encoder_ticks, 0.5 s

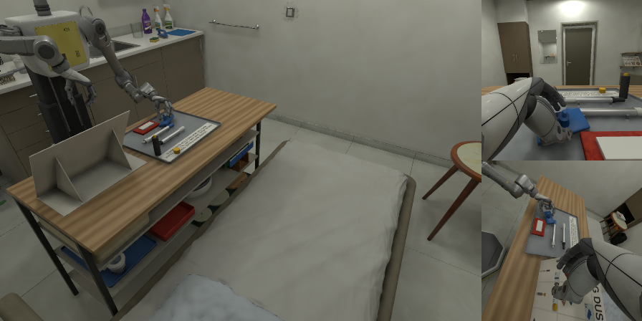R joints 83 77 -77 121 101 -61 -5, 566 -249 1128, -11 -23 -97, 41 87 -26, 36, tips 14 25 134, 25 76 136, 6 77 136, -11 78 131. L joints -7 22 -24 110 -13 -27 70, 569 198 869, 50 -50 -71, -87 -31 -39, 45, tips 14 -20 134, 25 -82 135, 7 -82 135, -11 -43 71. Torso joints 811. Base. Camera 1726 -875 1630, -41 70 -58, 86 51 0
2993,2925,1175,3421,3198,1355,1994,36,14,25,134,25,76,136,6,77,136,-11,78,131,1966,2297,1775,3300,1903,1741,2845,45,14,-20,134,25,-82,135,7,-82,135,-11,-43,71,811,0,0,2048

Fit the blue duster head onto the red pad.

2993,2925,1175,3421,3197,1356,1994,36,15,25,134,25,76,136,6,76,135,-11,78,131,1965,2297,1775,3300,1902,1741,2846,16,17,-37,134,25,-66,135,7,-66,135,-11,-43,71,811,0,0,2048
